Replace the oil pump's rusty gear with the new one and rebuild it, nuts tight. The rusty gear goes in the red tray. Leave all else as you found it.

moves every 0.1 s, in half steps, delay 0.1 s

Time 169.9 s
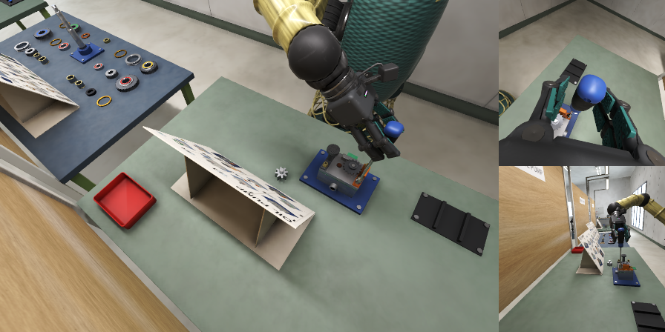C559 R562601323569562463455496411054e487546457

R498502504482502464500
R498502501483502466500e419604507
R498502501483502466500
R497502502480502465500
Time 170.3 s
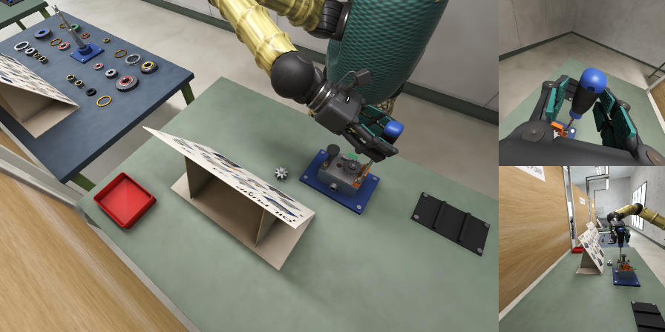C559 R562602323581538455452498412054e471565459

R497500502480502465500
R497500502483502466500
R497500502484502467500
R498500504486502478500
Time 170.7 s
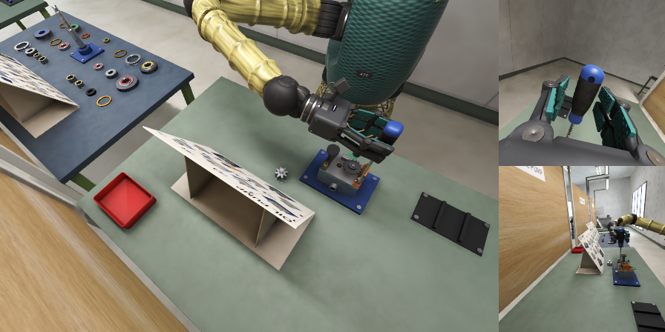C559 R561602323586512450450499413054e458588459

R497500502
hold
hold
hold
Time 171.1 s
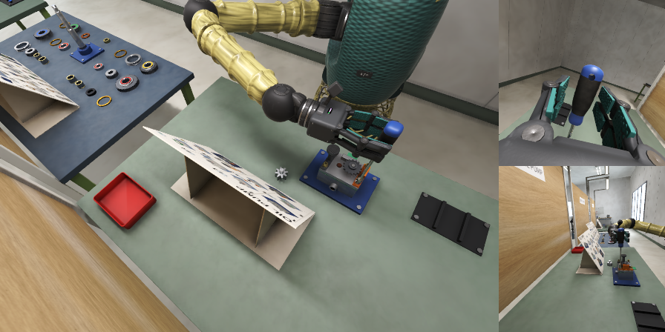C559 R561602324586504449449499414054e454599459

R500500500499500498460
R502498499500500500460
R502498499500500500460
R501498502500500500490
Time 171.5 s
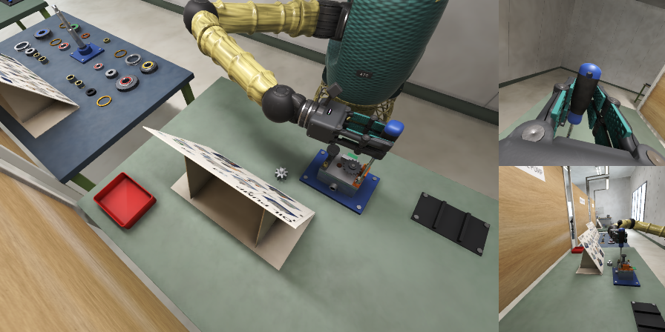C559 R560602324586504449449499414032e454600459

R501500502500500500490
R500500500500500500490
hold
hold
R503498500
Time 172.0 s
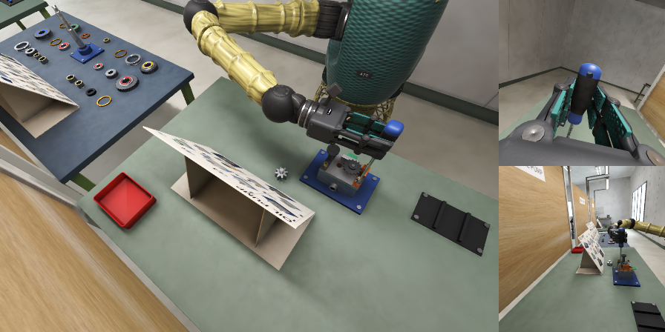C559 R560602324586503449449500414031e454600459

hold
hold
hold
R500484500
R500466503
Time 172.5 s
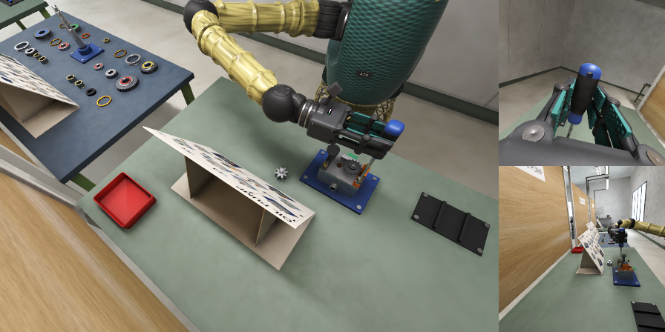C559 R561602324586504449449499414031e454600459

R493450515499496506500
R484442529497494510500
R466452549494488516500e499454550
R455470567495484521500e494462561
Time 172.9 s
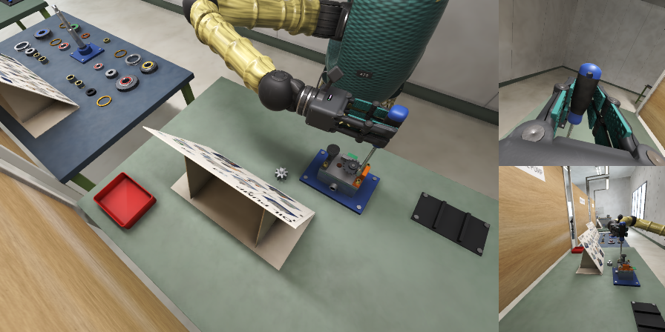C559 R559593327587506451451497413031e455592463

R449490576496482525500e492472565
R450502578496482525500
R450510578496482525500
R447516580494480526500
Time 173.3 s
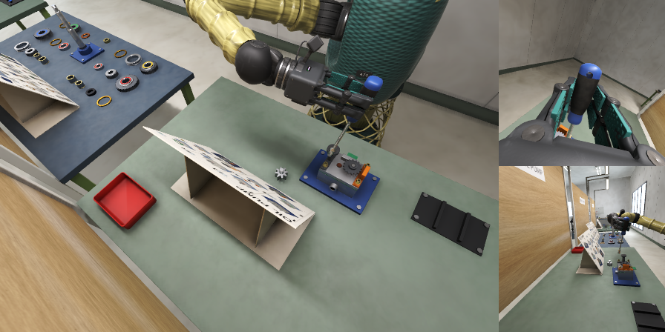C559 R548589342590519461463486408031e453586477

R446520583494480526500
R446522583496480525500e489506560
R446524583497480527500e489510560
R445526584495480528500
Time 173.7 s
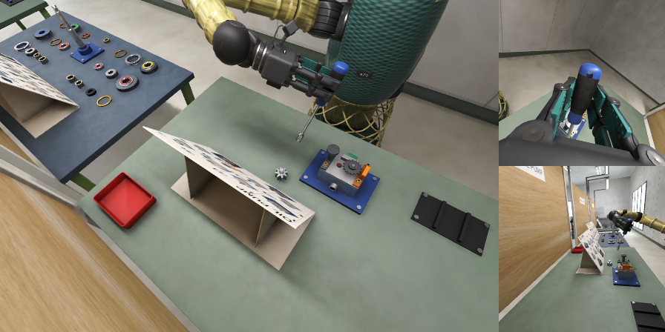C559 R536593360590534472479477405031e450586491

R443526585494480526500
R441528586496482525500
R439532586496482525500e491524560
R439530586496480525500e492528557
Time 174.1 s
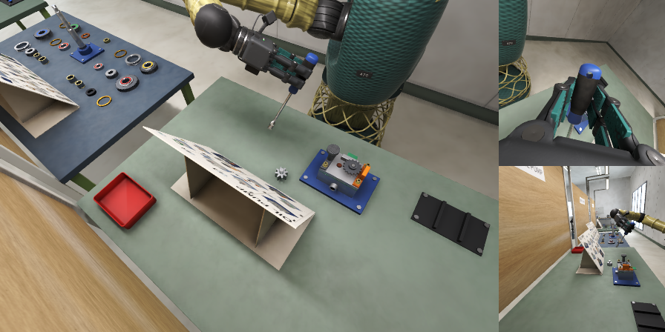C559 R523599378585549482496471405031e448588505

R436532585497480527500e494528556
R436532585497480527500
R437532584496482525500
R436534583496482525500
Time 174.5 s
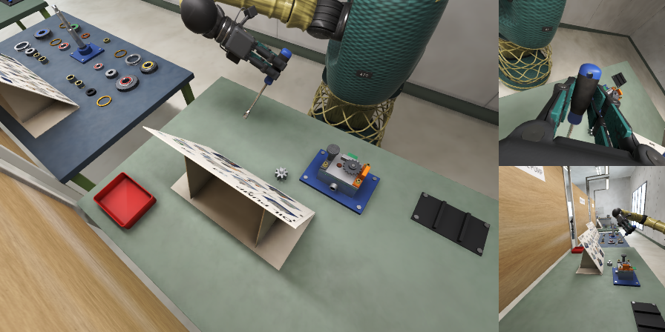C559 R509606397577563490515468406031e447595519

R433534582496482525500
R432532581496482525500
R431536579496482525500
R426540572496480525500
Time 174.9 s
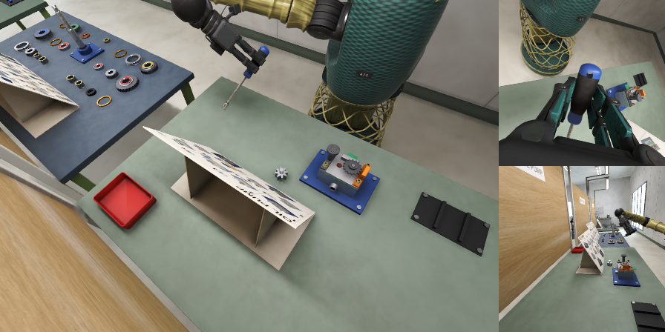C559 R494613415565576496531468411031e446604532

R419544558497480527500
R412546546497480530500
R409550528495478531500e499526513
R407554510495478531500e498518504
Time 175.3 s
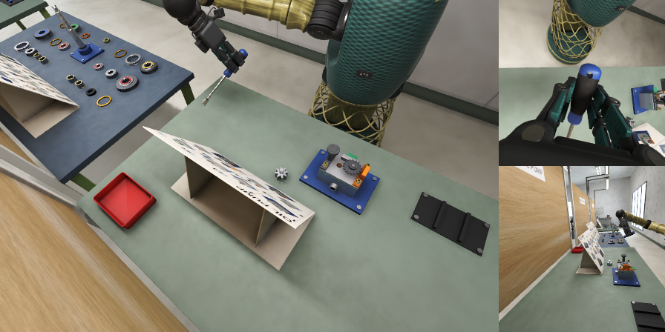C559 R476623428550586501549472417031e447612541

R406558489495480531500e496506488
R409556472494482529500
R413552461495482528500
R415550453494482526500
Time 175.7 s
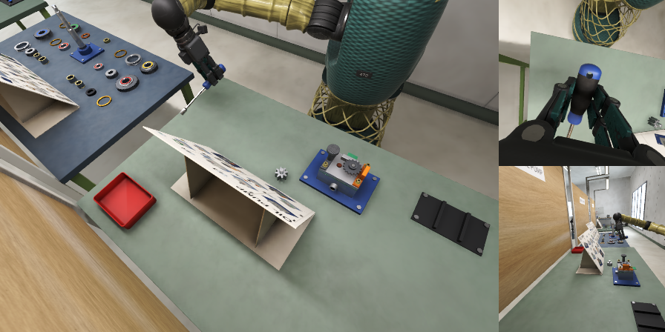C559 R456635427532595503565480427031e446614540

R417554449494482526500
R417556449494484526500
R418558451493484525500
R423558454494484522500
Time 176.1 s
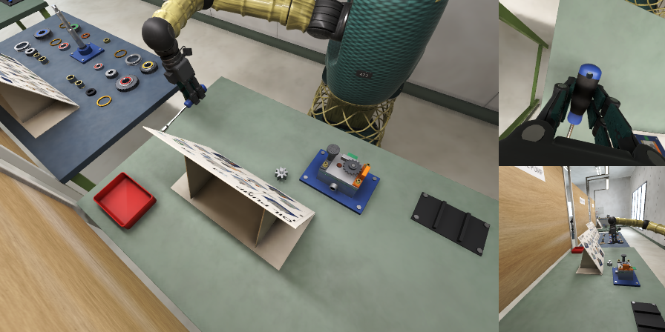C559 R437646417514599503577491437031e445611532

R439558463494488519500
R457554474496492515500
R478542486e497512495
R495528493e497514500
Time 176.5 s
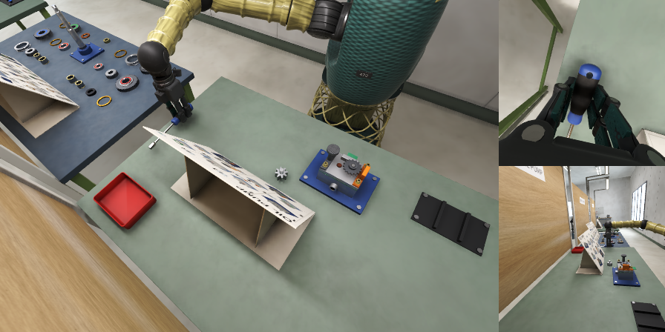C559 R424659409502600501583499444031e444610527

R502516499
hold
hold
R502502499498500501524
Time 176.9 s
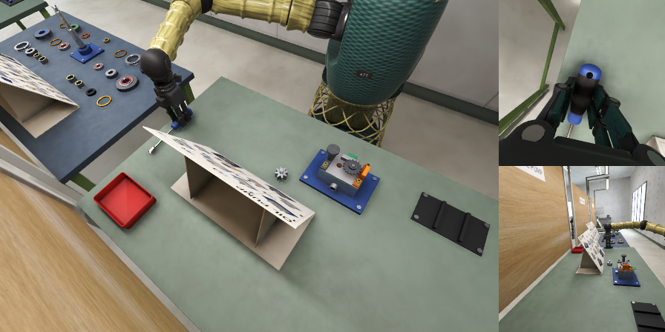C559 R423663408501600500583499444031e444611527

hold
R502500499500500500500
hold
hold
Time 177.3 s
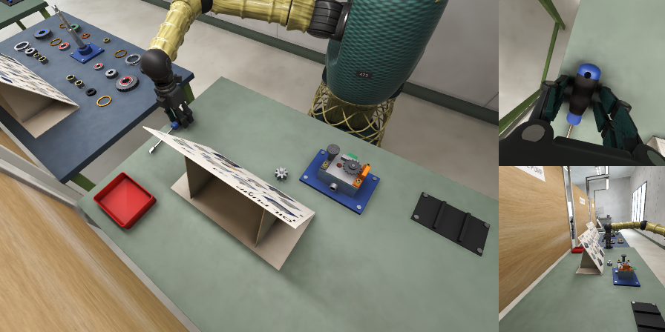C559 R423663408500600500583499444056e444612527

hold
R504474499500498500500
R509448496
R525424487500494500500
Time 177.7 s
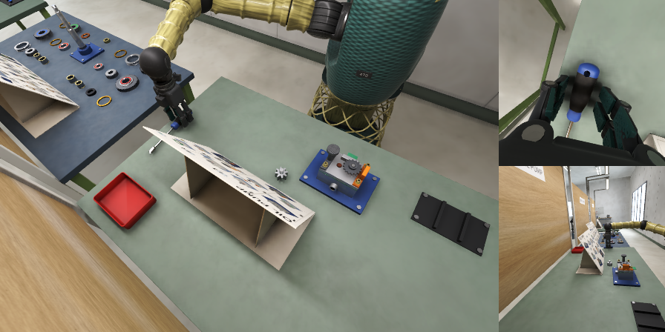C559 R423660408501600499583499445056e444611527

R541416478500488500500
R558422468501482502500
R574436459501478502476e503466463
R583452455500474500500e502470459
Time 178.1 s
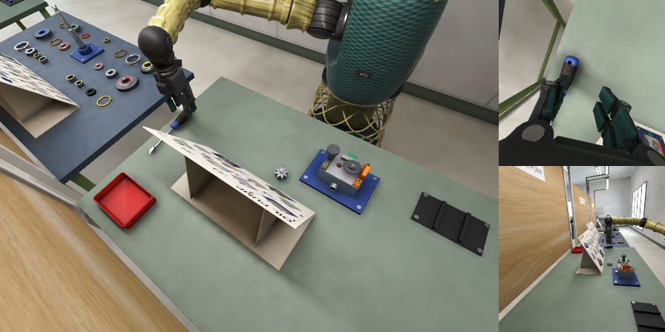C559 R433643403500600499589500454055e445604522

R587468453500472500500e504468458
R590478450500472500500e505468452
R592484449502472499500e506470447
R592486449500472497500e508470445
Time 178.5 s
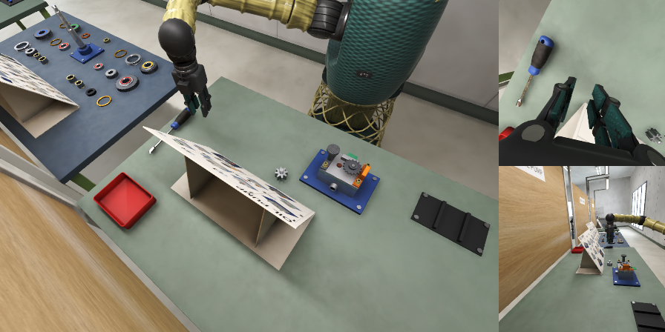C559 R452637392499600500596500473032e446597513

R592488449499470498500e509470444
R593488448499470498500e512468442
R594488450500472500500e515468438
R594490450500472500500e516470437
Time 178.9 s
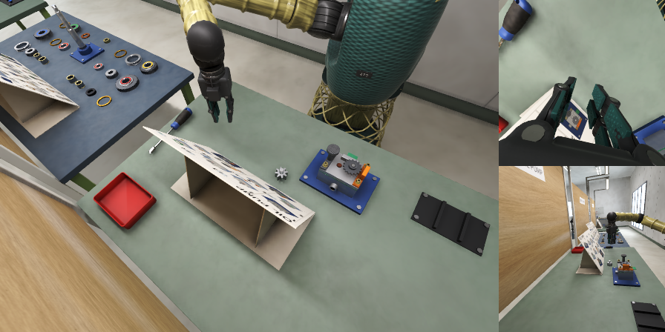C559 R472634381500600500600500495032e448590500

R592490449499472498500e517474434
R592488449499470498500e520474432
R592488449499470498500e524472431
R593488448499472498500e526474430
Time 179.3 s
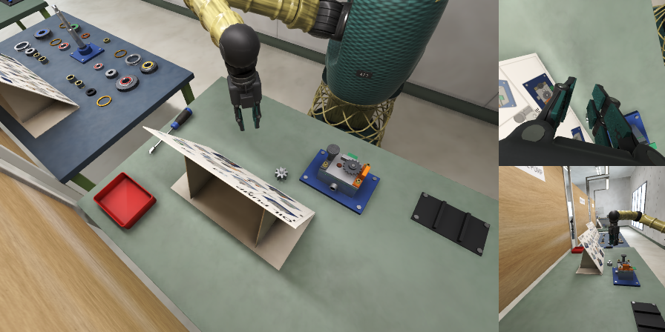C559 R492632370500600500599500517032e452583486

R593490448500472500500e528476426
R592490449500472500500e531478426
R594488450499472498500e534480427
R593488451499472498500e536482427
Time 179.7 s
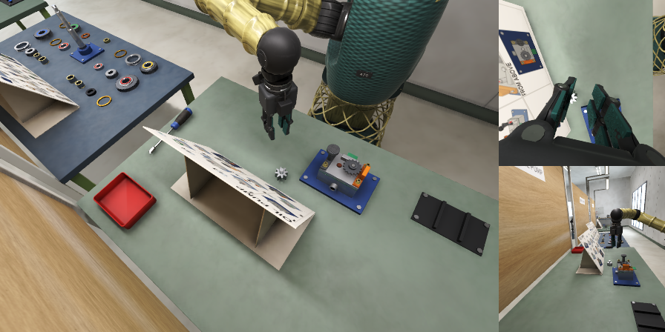C559 R512629359500600500593500538032e459577469

R592490449500470500500e540484425
R592490449500470500500e544484424
R593488448497472500500e545486426
R593492448497472500500e548490426
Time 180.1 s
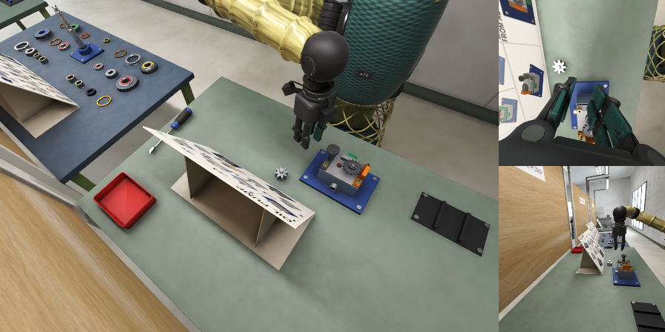C559 R533627348500600500582500557032e468573453

R592498449499470498500e552494426
R592506449500470500500e552500426
R587512453500474500500e550504429
R566524465499480498500e536510447
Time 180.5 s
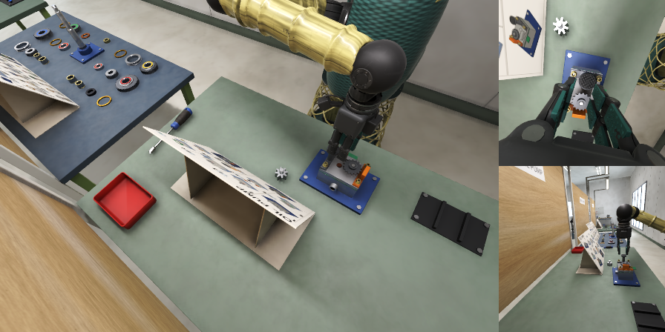C559 R553627337500600500568500574032e480572436

R541532478499488498500e518514467
R516522491497494500500
R505508497
R501500502
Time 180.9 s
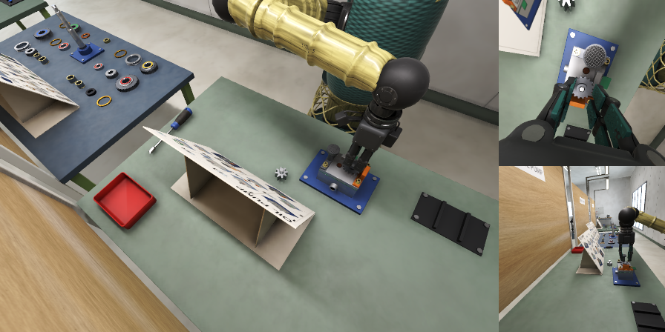C559 R560632333500600500561500579032e486574428

hold
hold
hold
R500514500
R499528498503502500500
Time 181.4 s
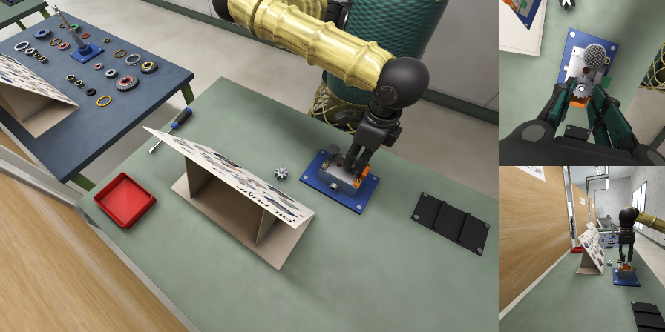C559 R561632333500600499561500579032e485574428

R499536498
R500530500e494516495
R500516500
R500506500
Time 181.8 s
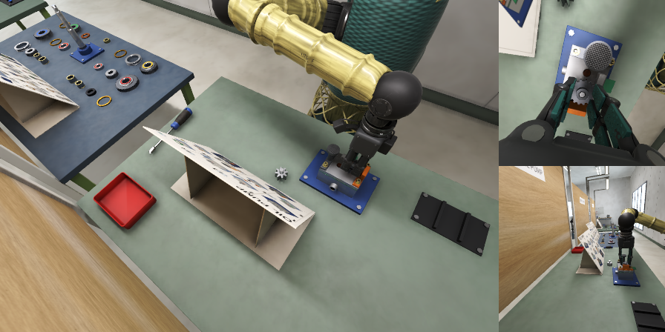C559 R560639333500600501562500578032e485576427

hold
R500500500500500500490
R500500500500500500490
R500500500500500500490
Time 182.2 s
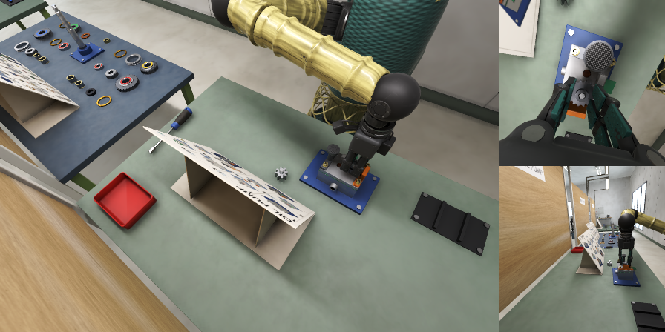C559 R560639333500600500562500578031e485577426

R500500500500500500479
R500500500
hold
hold
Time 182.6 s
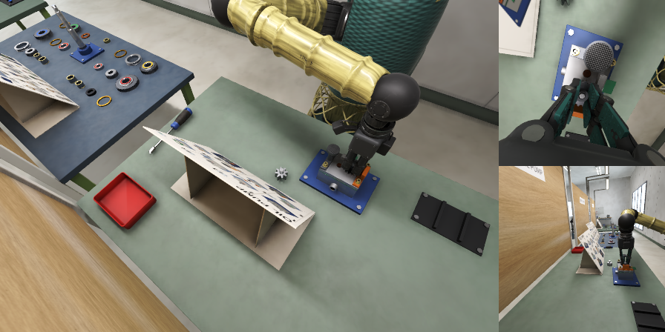C559 R560639333500600500562500578016e485577426

hold
R501482502
R505464507
R525460529e504478512
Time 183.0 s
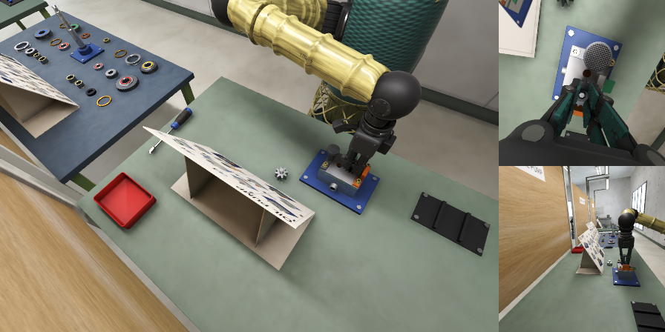C559 R560637333500600500562500578016e485576427

R547470552e503478515
R558486567e502478516
R561504572e502482513
R554534565e499496506
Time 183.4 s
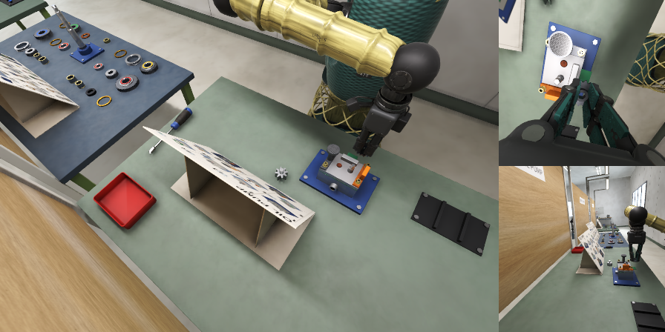C559 R570632345500600500562500578016e485571430

R546564553e497512495
R531586537e494524485
R520592520e493532480
R511588512e495534479
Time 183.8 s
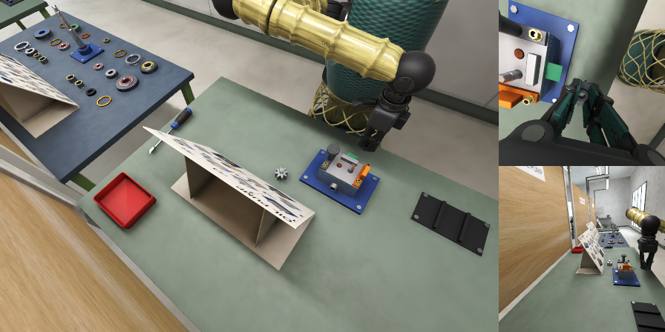C559 R578647355500600500562500578016e485572429

R505578507e494532482
R502554503
R501532502
R500512500
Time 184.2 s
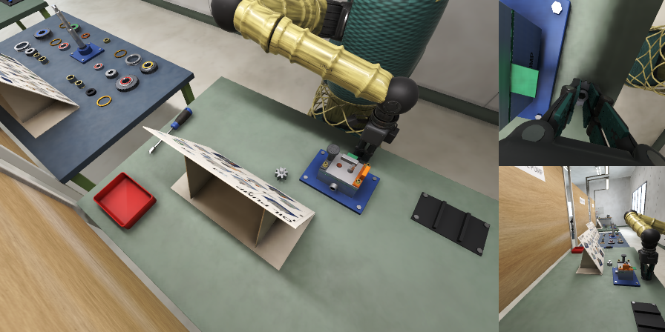C559 R579662356500600501562499578016e484579425

R500502500
hold
hold
R500500500500500500516
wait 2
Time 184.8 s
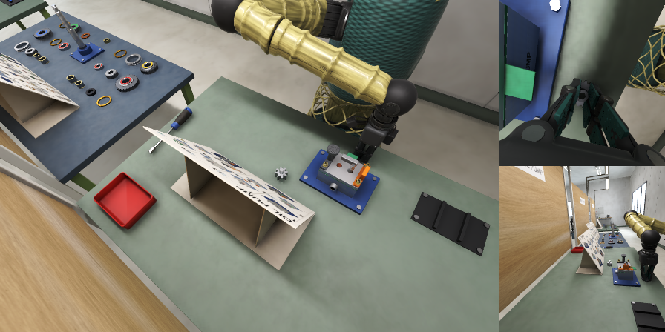C559 R579662356500600500562500578016e484579425

hold
hold
hold
R500474500
R499444498500504500500e500480514
